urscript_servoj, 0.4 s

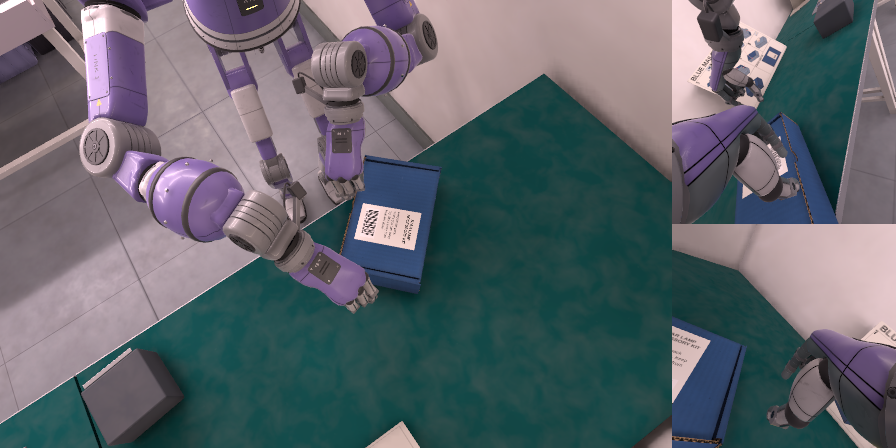R joints 90 26 -61 75 58 -52 6, 670 -46 127, 14 10 -99, 80 58 17, 26, tips 15 18 124, 15 75 126, 7 44 74, -10 40 66. L joints 58 18 -40 123 19 -98 16, 476 30 115, 10 13 -99, -85 53 -2, 19, tips 15 -23 124, 15 -70 125, 6 -44 74, -10 -40 66. Torso joints 424. Base. Camera 841 -72 830, -39 6 -92, 39 92 -10
servoj([1.5773, 0.4513, -1.0622, 1.3058, 1.0174, -0.9125, 0.1003]) # right
rq_move(186) # right
set_thumb([0.015, 0.018, 0.124]) # right
set_index([0.015, 0.075, 0.126]) # right
set_middle([0.007, 0.044, 0.074]) # right
set_ring([-0.010, 0.040, 0.066]) # right
servoj([1.0208, 0.3084, -0.6969, 2.1383, 0.3279, -1.7053, 0.2774]) # left
rq_move(206) # left
set_thumb([0.015, -0.023, 0.124]) # left
set_index([0.015, -0.070, 0.125]) # left
set_middle([0.006, -0.044, 0.074]) # left
set_ring([-0.010, -0.040, 0.066]) # left
set_torso([0.424])
set_base([0.000, 0.000, 0.0000])

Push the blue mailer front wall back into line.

servoj([1.5772, 0.4506, -1.0626, 1.3046, 1.0166, -0.9124, 0.1003]) # right
set_thumb([0.015, 0.018, 0.125]) # right
set_index([0.016, 0.075, 0.125]) # right
set_ring([-0.010, 0.040, 0.065]) # right
servoj([0.8976, 0.3982, -0.8801, 2.2875, 0.1188, -1.6901, 0.2736]) # left
set_ring([-0.010, -0.040, 0.067]) # left
set_base([0.000, 0.000, 0.0001])
